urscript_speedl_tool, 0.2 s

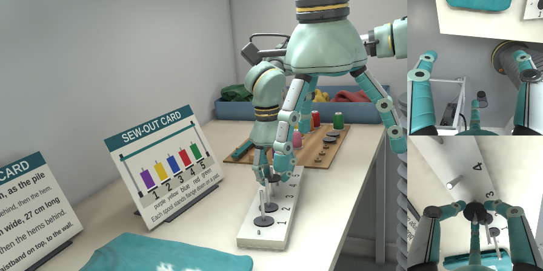R 121 429 1000, 0 100 0, 26 0 -97, 40, tips 0 -28 147, 24 13 147, -25 14 147. L 135 185 524, 0 100 0, -13 0 99, 142, tips 0 82 147, 71 -41 147, -71 -41 147. Camera 506, -3 29 96, 99 11 0

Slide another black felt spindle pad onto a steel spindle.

speedl(in_tool([0.000, 0.003, 0.091, 0.00, 0.00, 0.00]), a=5) # right
rq_move(211) # right
set_thumb([0.000, 0.000, 0.000]) # right
set_index([0.000, 0.000, 0.000]) # right
set_middle([0.000, 0.000, 0.000]) # right
speedl(in_tool([0.000, 0.000, 0.000, 0.00, 0.00, 0.00]), a=5) # left
rq_move(0) # left
set_thumb([0.000, 0.000, 0.000]) # left
set_index([0.000, 0.000, 0.000]) # left
set_middle([0.000, 0.000, 0.000]) # left
